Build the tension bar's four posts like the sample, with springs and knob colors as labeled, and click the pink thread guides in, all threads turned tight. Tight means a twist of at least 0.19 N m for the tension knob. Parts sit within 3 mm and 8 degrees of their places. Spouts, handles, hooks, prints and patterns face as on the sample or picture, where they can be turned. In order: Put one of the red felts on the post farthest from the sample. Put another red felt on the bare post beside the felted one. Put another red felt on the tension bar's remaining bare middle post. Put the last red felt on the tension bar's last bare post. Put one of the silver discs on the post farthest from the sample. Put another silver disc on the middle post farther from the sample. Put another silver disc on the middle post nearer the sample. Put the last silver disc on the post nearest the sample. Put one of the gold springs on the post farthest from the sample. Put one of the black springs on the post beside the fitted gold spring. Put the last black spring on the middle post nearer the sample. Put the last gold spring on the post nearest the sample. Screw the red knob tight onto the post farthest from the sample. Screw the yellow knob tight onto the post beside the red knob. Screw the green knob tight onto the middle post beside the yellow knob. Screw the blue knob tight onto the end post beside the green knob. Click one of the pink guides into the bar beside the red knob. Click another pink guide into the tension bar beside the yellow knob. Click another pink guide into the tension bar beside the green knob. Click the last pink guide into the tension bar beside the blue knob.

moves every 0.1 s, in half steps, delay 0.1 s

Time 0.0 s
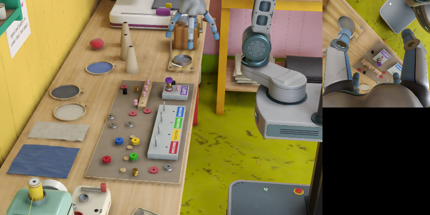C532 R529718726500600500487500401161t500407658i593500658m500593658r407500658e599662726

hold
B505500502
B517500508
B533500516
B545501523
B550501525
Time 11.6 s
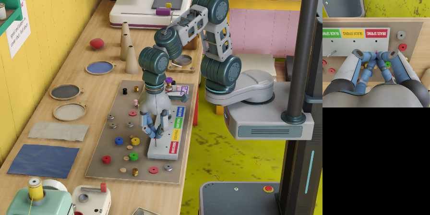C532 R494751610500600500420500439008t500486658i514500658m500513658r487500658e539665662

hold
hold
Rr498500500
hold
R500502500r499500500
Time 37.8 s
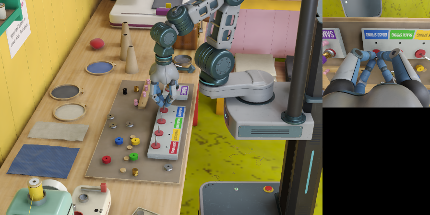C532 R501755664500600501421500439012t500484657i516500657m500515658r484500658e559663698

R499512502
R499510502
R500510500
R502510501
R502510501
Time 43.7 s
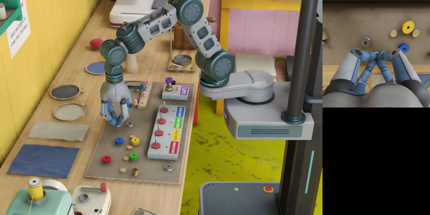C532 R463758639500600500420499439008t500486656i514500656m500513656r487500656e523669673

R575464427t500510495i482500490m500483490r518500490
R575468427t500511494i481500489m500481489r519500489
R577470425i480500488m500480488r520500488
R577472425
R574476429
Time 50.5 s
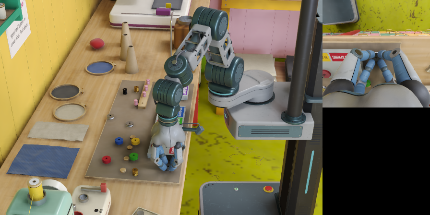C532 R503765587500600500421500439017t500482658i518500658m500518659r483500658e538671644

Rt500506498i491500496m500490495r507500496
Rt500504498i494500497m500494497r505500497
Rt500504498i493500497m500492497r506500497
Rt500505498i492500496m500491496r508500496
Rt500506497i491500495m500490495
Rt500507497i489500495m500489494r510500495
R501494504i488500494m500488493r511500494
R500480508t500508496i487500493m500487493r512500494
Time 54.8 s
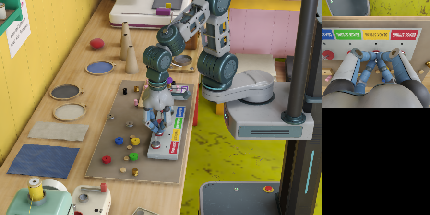C532 R496758628500600500421500439008t500486656i514500656m500512656r487500656e542663674

hold
Rt500512493i482500489m500482488r518500489
R500500500500502500500t500505497i492500495m500492495r508500495
R500498500t500497500i503500500m500504500r497500500
R500494500500498500500t500494502i507500502m500508502r493500502
R500474500t500493502i508500502m500509502r491500502
R496452505t500491502i510500502m500510502r490500502
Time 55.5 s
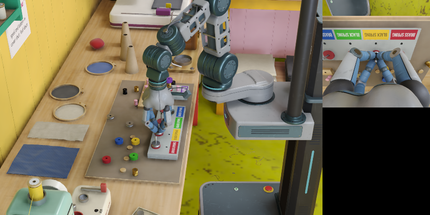C532 R496756628500600500421500439018t500481657i518500657m500518657r482500657e543662675

R479442521t500494500
R457446537i504500500m500504500
R438464552
R427482561
R421496566
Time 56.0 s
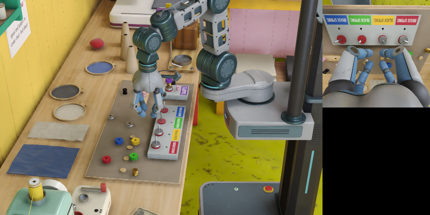C532 R484745638500600500421500439031t500475657i525500658m500525658r475500658e540662680

R424504564
R440514553500500500500
R458520535
R478514516
hold
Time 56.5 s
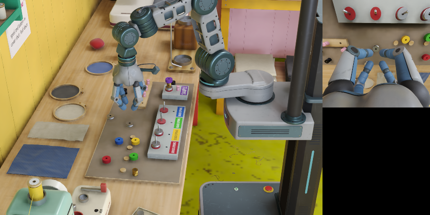C532 R470748650501600500421501439031t500475657i525500657m500525658r475500658e531664682

hold
R502500501
hold
R500514500
R501538498
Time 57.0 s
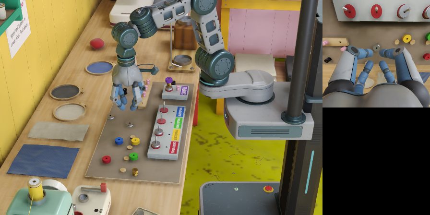C532 R470749650500600500421500439031t500475657i525500657m500525658r475500658e531664682

R501560498
R500572500
R501564503
R502544501
R500524500
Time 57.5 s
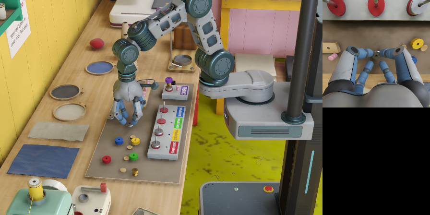C532 R470764650500600500421500439031t500475657i525500657m500525658r475500658e527666679

R500510500
hold
hold
Rt500505500i495500500m500495500r506500500
hold
Rt500505500i495500500m500495500r506500500
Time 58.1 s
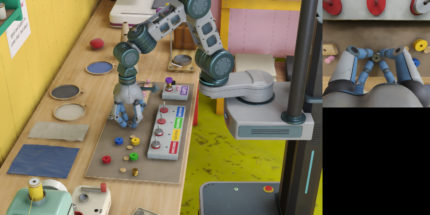C532 R470765650500600500421500439027t500477657i523500658m500523658r478500658e526666679

Rt500505500i495500500m500494500r506500500
Rt500505500i495500500m500494500r506500500
Rt500501500i499500499m500499499r502500499
Rt500504498i492500496m500492496r509500495
hold
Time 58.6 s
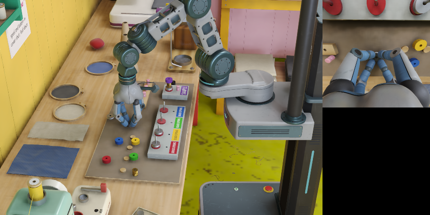C532 R470765650500600500421500439017t500483658i519500658m500518658r483500658e526666679

Rt500505497i491500496m500491496r509500496
Rt500504498m500494497r506500497
Rt500504499i493500497m500493497r508500497
Rt500504498i491500496m500492496r509500496
Rt500505498i490500496m500491496r510500496
R502500501i489500494m500489494r511500494
R511484499t500506497i488500494m500488494r512500494
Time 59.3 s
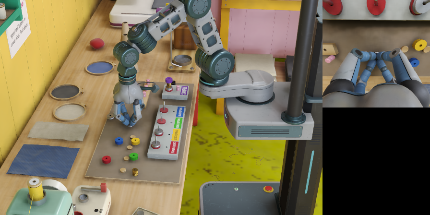C532 R470765650500600500421500439008t500486656i514500656m500513656r488500656e526666679

R524466497t500507496i487500493m500487493r513500492
R552448493t500508496i486500492m500486492r515500492
R576442490t500509495i484500491m500485491r516500491
R591444488i483500491m500484491r517500490
R593450491t500510495i482500490m500483490r518500490
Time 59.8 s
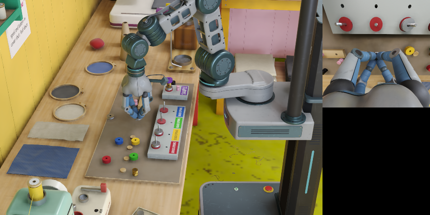C532 R482754648499600500421499439008t500486656i514500656m500513656r488500656e542662685

R580466491t500511494i481500489m500482489r519500489
R562484494i480500488m500480488r520500487
R535496496t500512493r521500487
hold
hold
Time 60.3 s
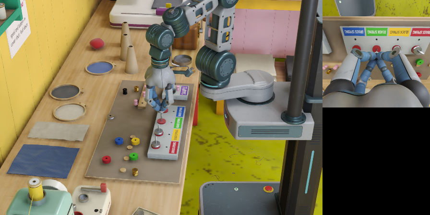C532 R498748646500600500421500439008t500486656i514500656m500513656r488500656e552662690

R500500500
hold
R500502500
R500506500
R500508500
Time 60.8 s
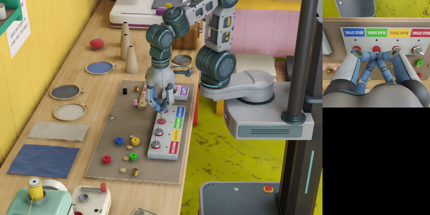C532 R498749646500600500421500439008t500486656i514500656m500513656r488500656e552662689

R500510500
R500510500
R500510500
R500510500
R500512500
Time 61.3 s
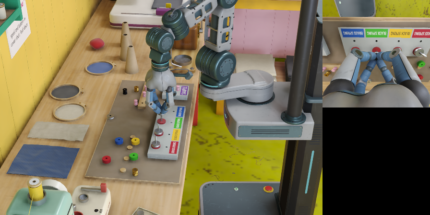C532 R498751646500600500421500439008t500486656i514500656m500513656r488500656e551662689

R500512500
R499510502
R499510502
R500510500
R500510500
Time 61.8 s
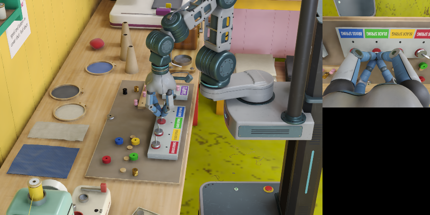C532 R498754646500600500421500439008t500486656i514500656m500513656r488500656e550662688

R500510500
R500510500
R500510500
R500510500
R500510500
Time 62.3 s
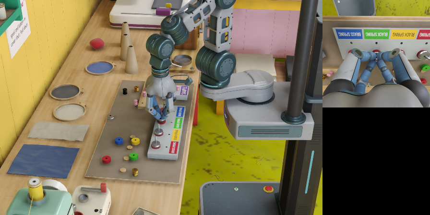C532 R498757646500600500421500439008t500486656i514500656m500513656r488500656e549662687

R500508500
hold
hold
hold
R500500500500502500500t500510494i482500489m500482489r518500489
R500500500500504500500t500504498i491500495m500492495r508500495
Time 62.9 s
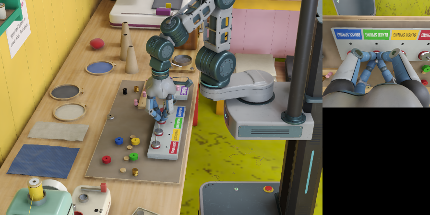C532 R498758646500600500421500439008t500486656i514500656m500513656r488500656e549662687

R500500500500502500500t500496501i502500500m500503500r496500500
R500494500500498500500t500493502i506500502m500507502r492500502
R500470500t500492502i507500502m500509502r491500502
R495448503t500492501i509500501m500509501r490500501
R471438512i507500500m500507500
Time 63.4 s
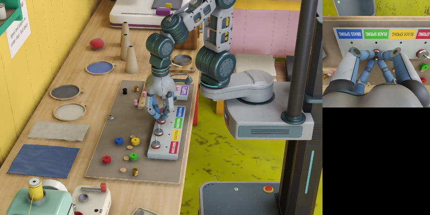C532 R498753646500600500421500439024t500478658i520500657m500521657r479500657e551662688

R441444522m500504500r496500500
R416466528
R402488533
R396502537
R395506537
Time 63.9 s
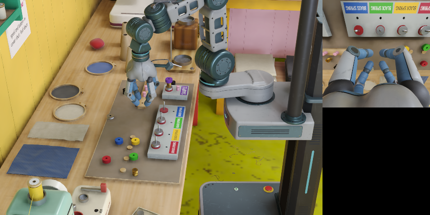C532 R477745654501600500421501439030t500476657i525500657m500524657r476500657e538662686

R396510537
R400514534499500502500
R413514530
R435510522
R465506512
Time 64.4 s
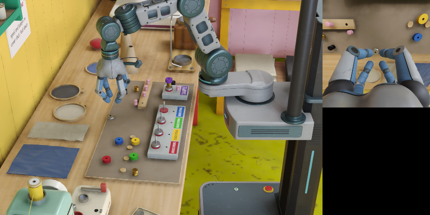C532 R453747662501600500421501439030t500476657i525500657m500524657r476500657e520668685

hold
hold
hold
hold
R500526500
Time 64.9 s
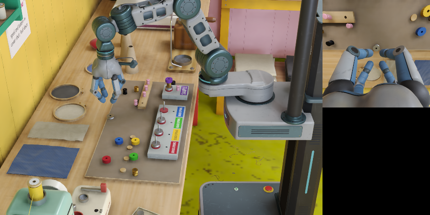C532 R452748662500600500421500439030t500476657i525500657m500524657r476500657e519669685

R500554500
R500570500
R500568500
R500554500
R500536500
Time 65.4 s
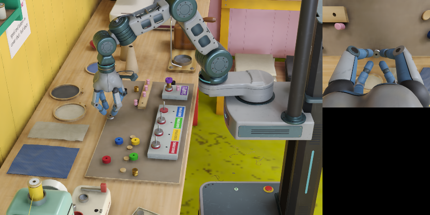C532 R451763662500600500421500439030t500476657i525500657m500525657r476500657e515671683

R500516500
hold
hold
Rt500505500i496500500m500496500r505500500
hold
Rt500505500i496500500m500496500r505500500
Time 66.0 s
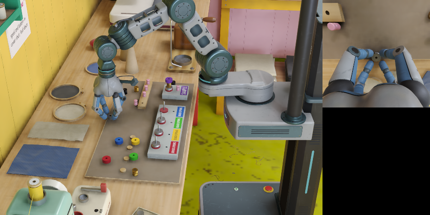C532 R451765662500600500421500439024t500479658i523500657m500522657r479500657e514672683

Rt500505500i496500500m500496500r505500500
Rt500505500i496500500m500496500r505500500
Rt500500499i496500500m500501500r502500500
Rt500503498i496500498m500495498r505500498
Rt500505497i493500496m500492496r507500496
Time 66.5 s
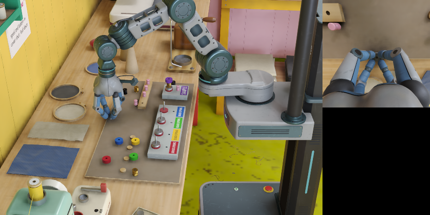C532 R451765662500600500421500439018t500483657i518500657m500520657r483500658e514671683

Rr507500496
Rr506500497
Rt500502499i496500498m500496498r504500498
Rt500503499i495500498m500494498r506500498
Rt500504499i494500497m500493497r507500497
Rt500505498i492500496m500492496r508500496
R506494500t500505497i491500495m500491495r509500495
R516482501t500506497i490500495m500490494r510500494
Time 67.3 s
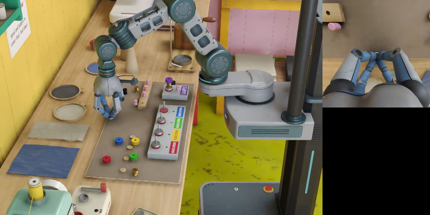C532 R452765662500600500421500439009t500487656i515500655m500515655r487500655e515671683

R539466502t500507496i489500494m500489494r511500493
R568458504i488500494m500487493r513500493
R587458504t500508496i487500493r514500492
R595462504t500509495i485500492m500485491r515500491
R597466505
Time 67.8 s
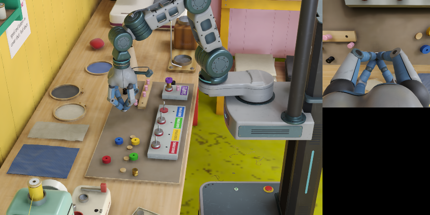C532 R469755663499600500421499439009t500487655i515500655m500515655r487500655e532664688

R599468503t500510494i483500490m500483490r517500490
R601470504t500511494i482500490m500482490r518500489
R601474504
R591482505
R572492503
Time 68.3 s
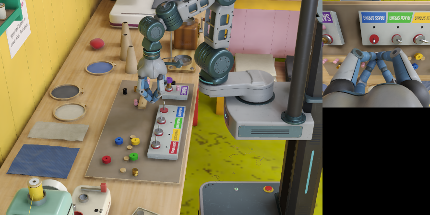C532 R495748664499600500421499439008t500487655i515500655m500514656r487500655e556662698

R546498501
R520500502
hold
hold
hold
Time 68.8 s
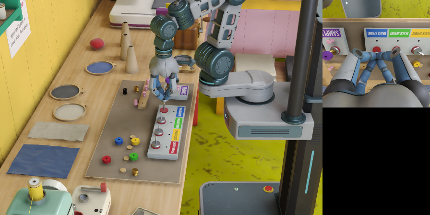C532 R501748665500600500421500439008t500487655i515500655m500514656r487500655e561663700

R500500500
R498504499
R499508497
R499510497
R500510500
R500510500
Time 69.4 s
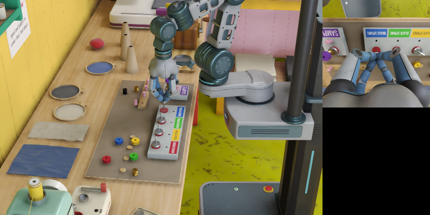C532 R501750664500600500421500439008t500487655i515500655m500514656r487500655e560663699

R500510500
R500512500
R500512500
R500510500
R500510500
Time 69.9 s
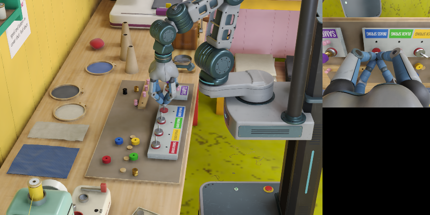C532 R501753664500600500421500439008t500487655i515500655m500514656r487500655e559663699

R500510500
R500510500
R500510500
R500510500
R500510500
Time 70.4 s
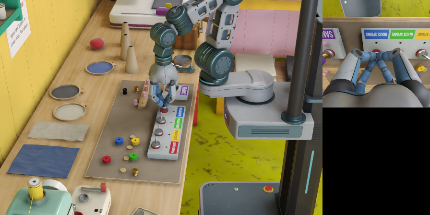C532 R501756664500600500421500439008t500487655i515500655m500514656r487500655e558663698

R500510500
R500510500
R500510500
hold
R500502500
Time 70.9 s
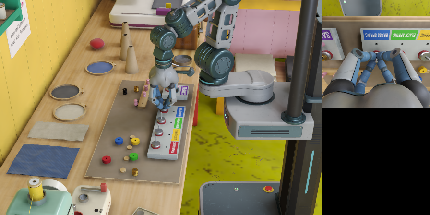C532 R501758664500600500421500439008t500487655i515500655m500514656r487500655e557662698

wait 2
R500500500500502500500t500510494i484500490m500484490r516500490
Rt500503498i492500496m500492496r507500496
Rt500495501i502500500m500502500r496500500
R500494500500498500500t500493502i506500502m500506502r492500502
R500470500t500492503i507500503m500507503r491500503
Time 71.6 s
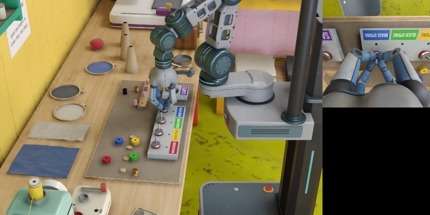C532 R501758664500600500420500440010t500485656i515500655m500514655r486500655e557662698

R499444496t500494501i507500502m500507502r493500502
R491438468
R481448433i502500500
R473468406
R472484395
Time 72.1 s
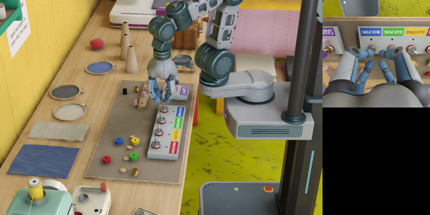C532 R498746655500600500421500439026t500478657i522500657m500522658r478500657e554662693

R471494391
R469498390
R469500390
R469502390
R469504390
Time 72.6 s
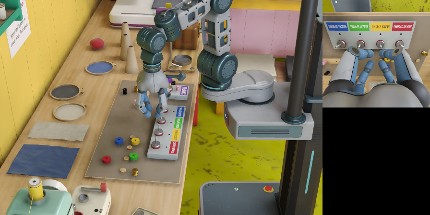C532 R490744626501600500421501439026t500478657i522500657m500522658r478500657e540663671

R468504392
R468504392
R469506390
R471508391
R472508395
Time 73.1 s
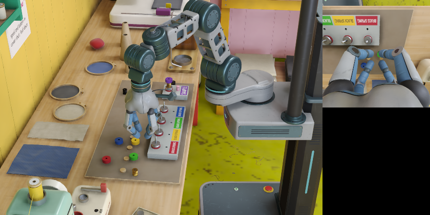C532 R482745597501600501421501439026t500478657i522500657m500522658r478500657e529673648

R475506413
R479506433
R488504463
hold
R500498500
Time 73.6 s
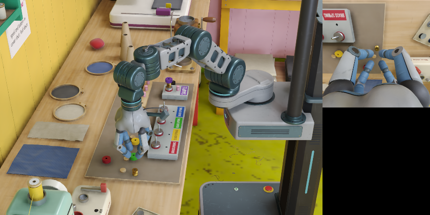C532 R477747580500600500421501439026t500478657i522500657m500522658r478500657e524683635

hold
hold
R499528502
R499556502
R500576500
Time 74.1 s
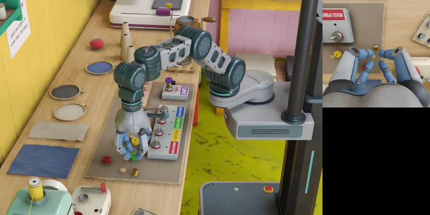C532 R477751580500600500421500439026t500478657i522500657m500522658r478500657e524683635

R500576500
R499560502
R500538500t500504500i495500500m500495500r505500500
R500516500
R500504500500498500500t500504500i495500500m500495500r505500500
